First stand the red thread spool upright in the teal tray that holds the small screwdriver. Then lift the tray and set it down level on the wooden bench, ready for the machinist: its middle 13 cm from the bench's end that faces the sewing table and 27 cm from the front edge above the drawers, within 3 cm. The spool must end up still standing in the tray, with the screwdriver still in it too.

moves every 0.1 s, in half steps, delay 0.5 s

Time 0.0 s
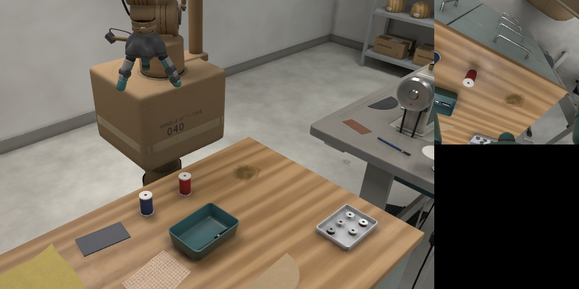C532 R458611510500600500575500566133t500420620i570540620m430540620e457507602

hold
R502506496t500504500i497498500m503498500
R509514489t500507500i494496500m506496500
R516526475500498500500t500510500i491495500m509495500
R523540462t500511499i491495499m509495499
R528550452500498500500t500511499i491495499m509495499
R533556447500496500500t500511499i491495499m509495499
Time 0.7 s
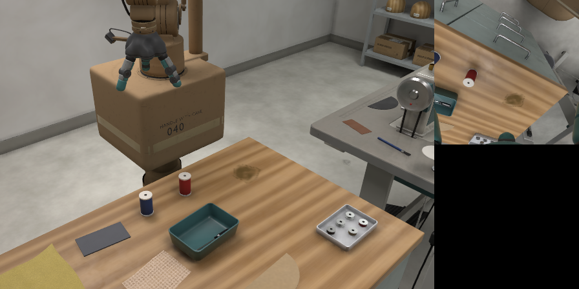C532 R458611510500600500575500566133t500420620i569540620m431540620e457507602

R535560445t500511500i491495500m509495500
R535560445500498500500t500511500i490494500m510494500
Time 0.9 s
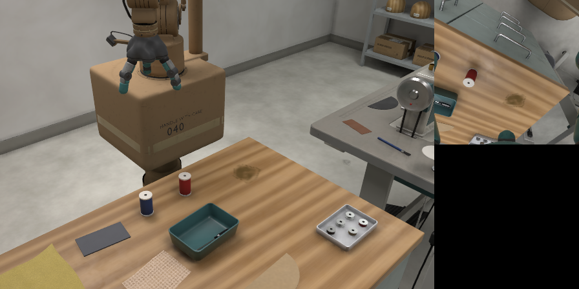C532 R459614508500600500575500566129t500425620i565538620m435538620e457506600

R535560447t500512500i489494500m511494500
R535560447500496500500t500512500i490494500m510494500
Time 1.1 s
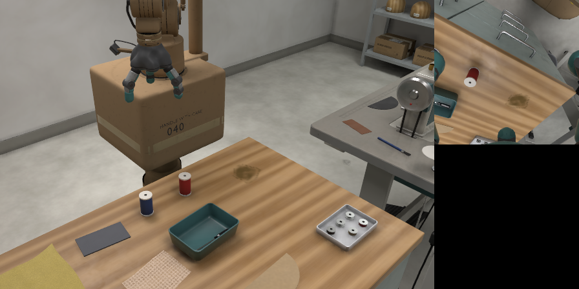C532 R462619504500600500574500567116t500431620i559534620m441534620e457507592

R535560445t500512500i490494500m510494500
R533560445498498498500
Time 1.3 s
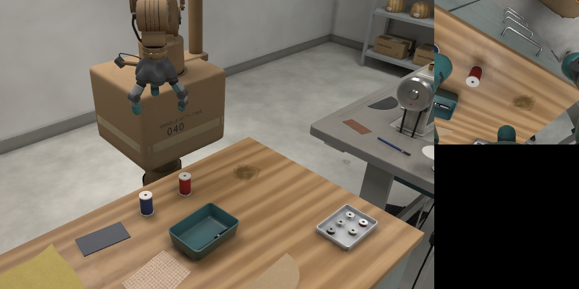C532 R465625498500600500573500568105t500438619i555531619m446531619e458508581

R533556449498498498500t500505499i493496499m507496499
R530550454500498500500t500501500i499500500m501500500
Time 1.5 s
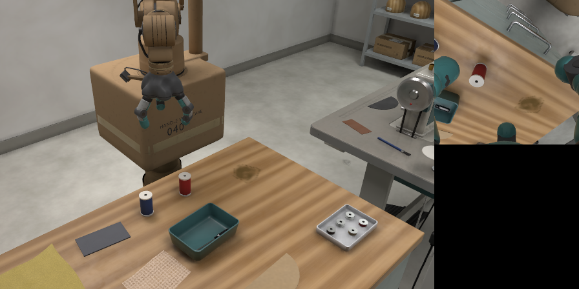C532 R469632492499600500573500568092t500444619i549528620m451528620e460510570

R523540464500498500500t500503500i498499500m502499500
R516528473t500501500i497498500m503498500
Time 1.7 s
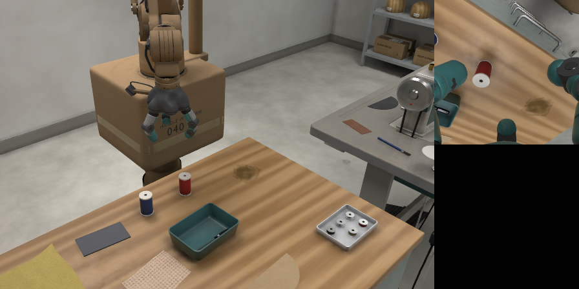C532 R473639486499600501572500569079t500451619i544525620m456525620e462514560

R509516485500498500500t500508498i488493496m512493496
Rt500501500i499500500m501499500
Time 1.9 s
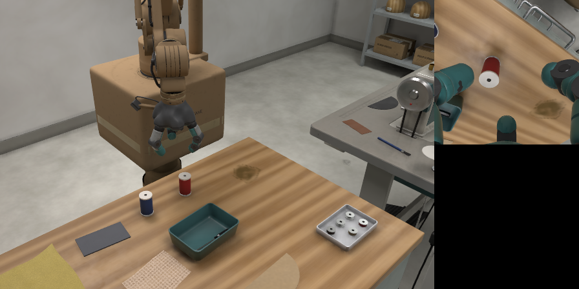C532 R477646480500600500572500570069t500457619i539523620m461523620e465519551

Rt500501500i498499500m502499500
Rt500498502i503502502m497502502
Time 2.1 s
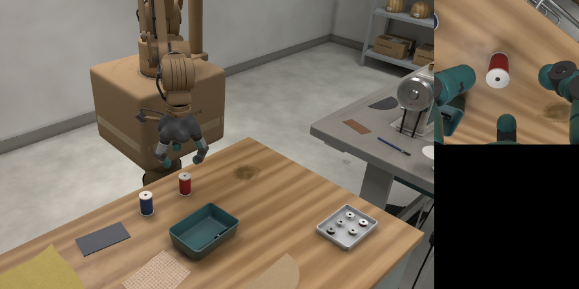C532 R480651475500600500571500570066t500457619i538522619m462522619e467524544

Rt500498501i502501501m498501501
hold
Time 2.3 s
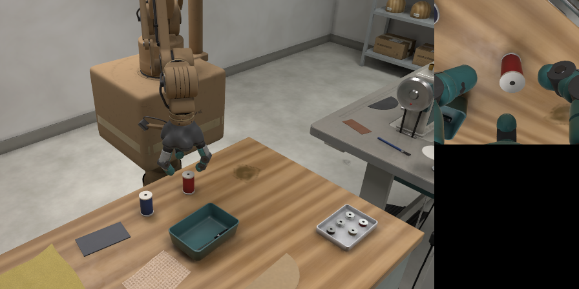C532 R482654472500600500571500571063t500459619i537521619m463521619e468527540

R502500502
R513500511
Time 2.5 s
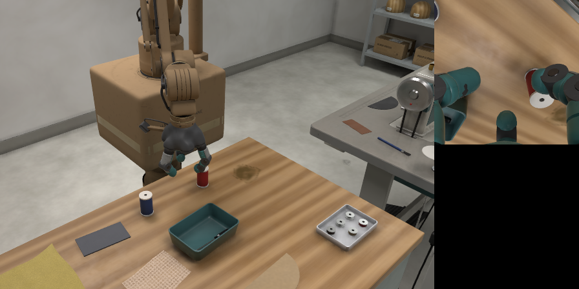C532 R482654472500600500570500571054t500462618i532519618m468519618e469528539

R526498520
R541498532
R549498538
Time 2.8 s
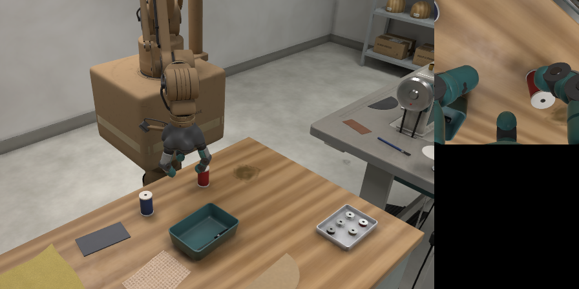C532 R482654472500600500570500571059t500460620i534520619m466520619e469528539

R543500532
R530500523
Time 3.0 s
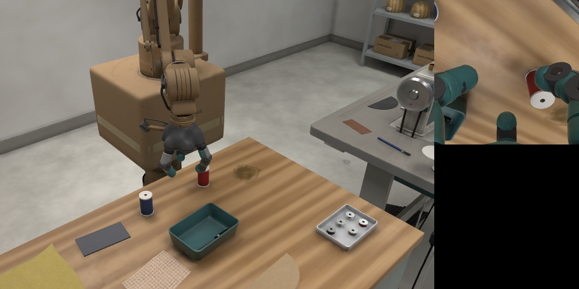C532 R482654473500600500570500571060t500459620i535520620m465520620e469528539

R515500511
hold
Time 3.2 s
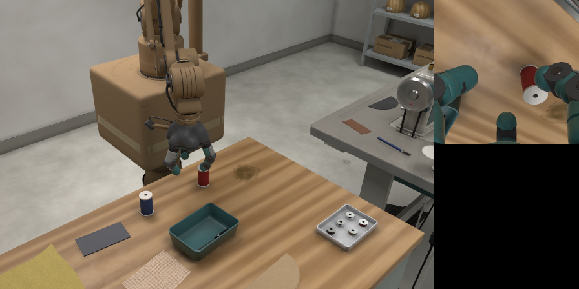C532 R486654475500600500570500571060t500459620i535520620m465520620e470527540

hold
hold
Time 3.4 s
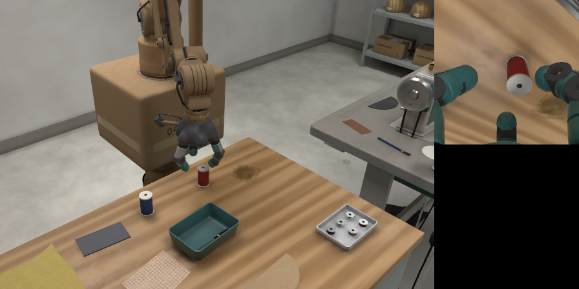C532 R491654479500600500570500571060t500459620i535520620m465520620e473526542

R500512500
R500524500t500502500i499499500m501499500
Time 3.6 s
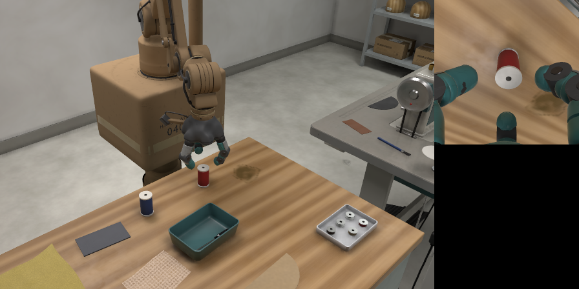C532 R494654481500600500570500571060t500459620i535520620m465520620e474526543

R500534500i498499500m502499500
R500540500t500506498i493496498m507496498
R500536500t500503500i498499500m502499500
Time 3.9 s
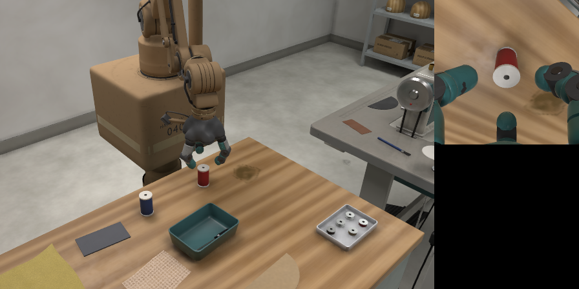C532 R494654481500600500570500571060t500459620i535520620m465520620e474526543

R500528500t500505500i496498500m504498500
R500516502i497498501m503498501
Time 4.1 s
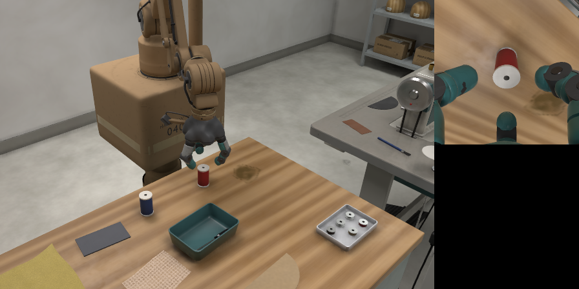C532 R494655482500600500570500571060t500459620i535520620m465520620e475526542

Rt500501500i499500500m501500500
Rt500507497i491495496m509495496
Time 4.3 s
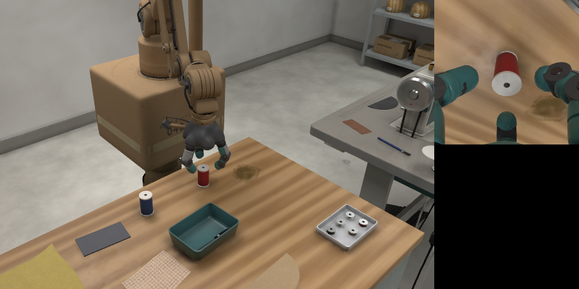C532 R494659482500600500570500571058t500460620i534520620m466520620e476529540

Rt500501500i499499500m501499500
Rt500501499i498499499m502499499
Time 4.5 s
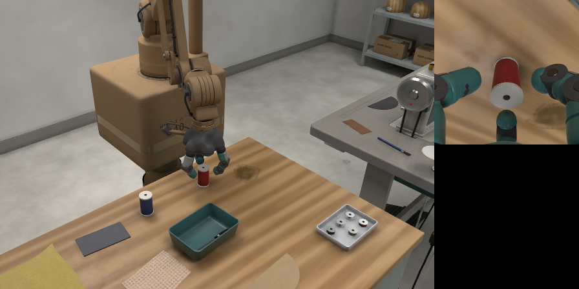C532 R494663481500600500570500571051t500463619i531518619m469518619e476531537

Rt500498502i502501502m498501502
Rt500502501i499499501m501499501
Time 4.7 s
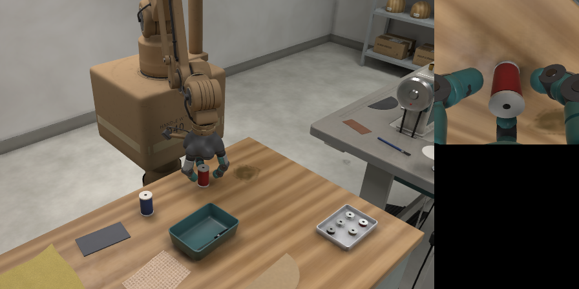C532 R494665482500600500570500571049t500465619i530518619m470517619e477533535

Rt500506501i495497501m505497501
Rt500510500i492495500m508495500
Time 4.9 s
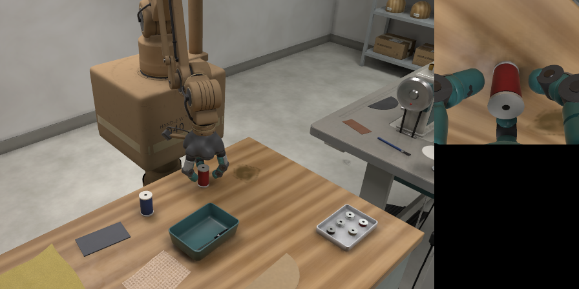C532 R494665482500600500570500571046t500466619i529517619m471517619e477533535

Rt500502499i497498499m503498499
Rt500505497i493496496m507496496
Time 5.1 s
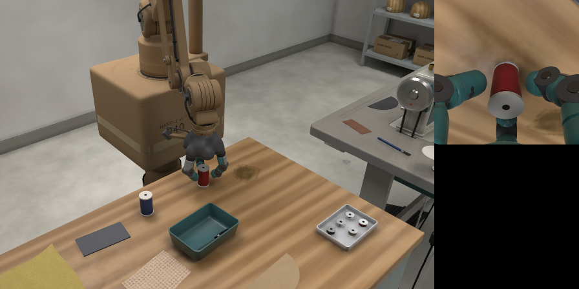C532 R494665482500600500570500571042t500468619i527516618m473515618e477533535

Rt500502500i498499500m502499500
Rt500500501i500500501m501500500
Rt500502499i497498498m503498498
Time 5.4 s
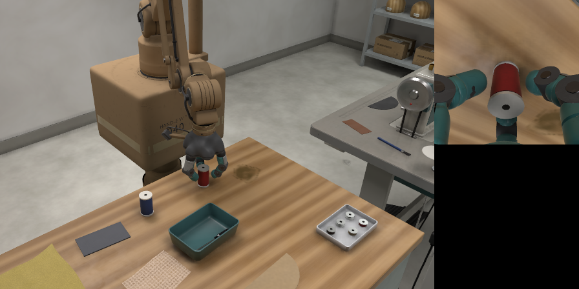C532 R494665482500600500570500571040t500469620i526515620m474515620e477533535

Rt500505497i492495495m508495495
Rt500507496i491495493m509495494
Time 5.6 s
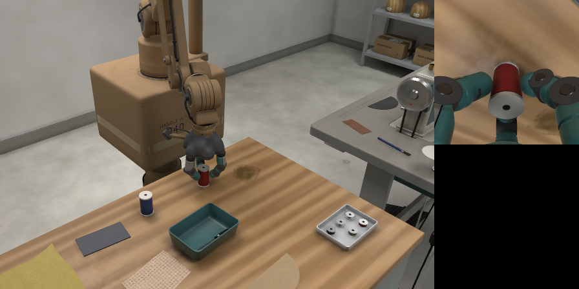C532 R494665482500600500570500571031t500474620i522513620m478513620e477533535

R500496500
R500484500i492495495
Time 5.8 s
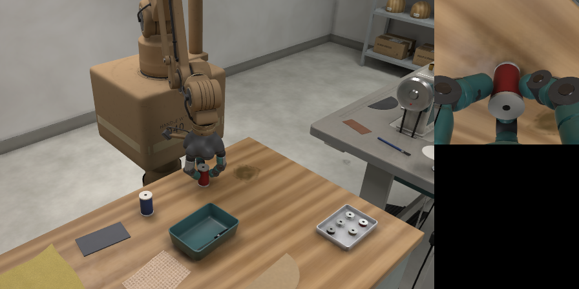C532 R494665482500600500570500571028t500475618i521512618m479512618e477533535

R500466498
R500446482
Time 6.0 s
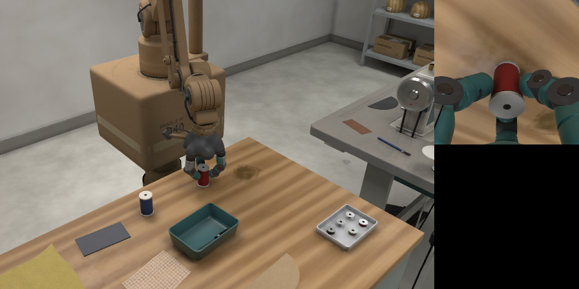C532 R494665482500600500570500571029t500475619i521512619m479512619e477533535

R500436460
R500450434
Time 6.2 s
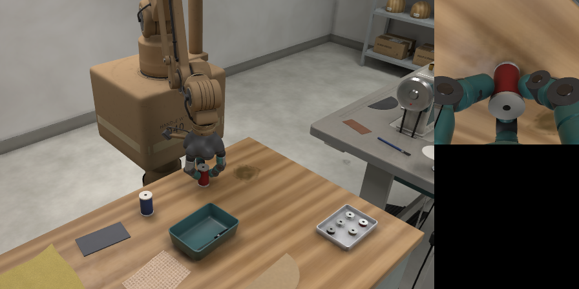C532 R494665482500600500570500571026t500476618i520512618m480511618e477533535

R500470412
R499486400
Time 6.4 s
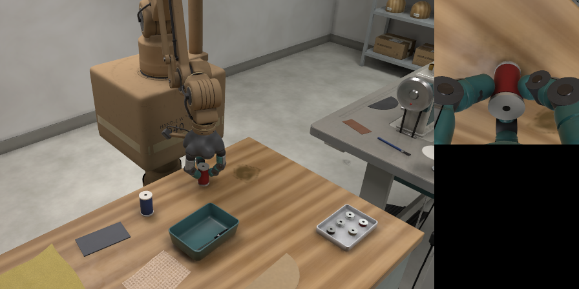C532 R494664481500600500570500571026t500476618i520512618m480511618e477532536

R499496398
R499502398
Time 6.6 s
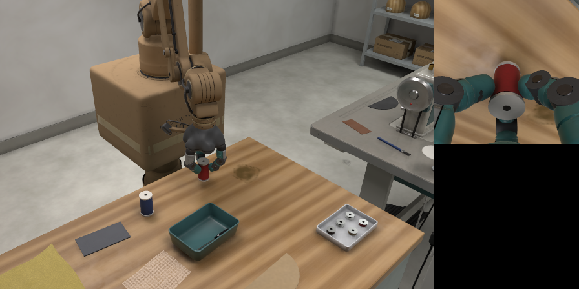C532 R494658480500600500570500571026t500476618i520512618m480511618e475529540

R499504398
R499504402
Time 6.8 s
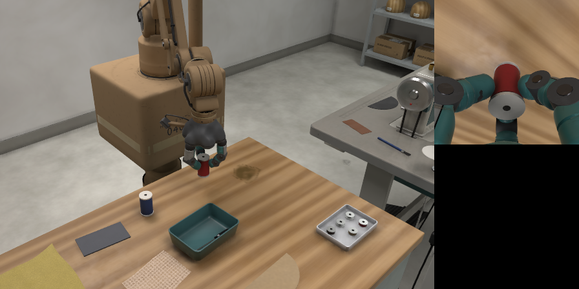C532 R494652473500600501570500571026t500476618i520512618m480511618e474527541

R500502410
R500502432
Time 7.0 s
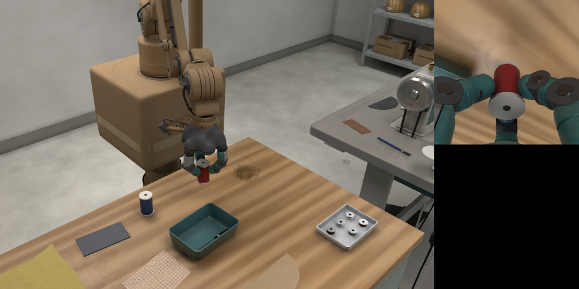C532 R494650462500600501570500571026t500476618i520512618m480511618e474531537

R498502454
R498502476
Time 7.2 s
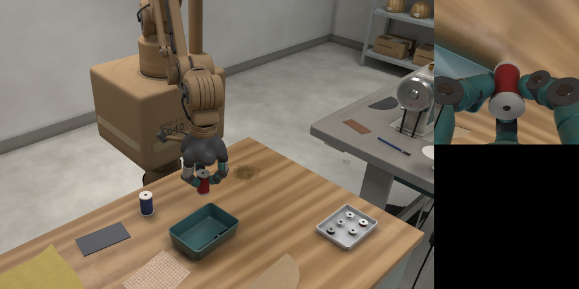C532 R494650451500600501570499571026t500476618i520512618m480511618e474536532

hold
R500500502498500500500
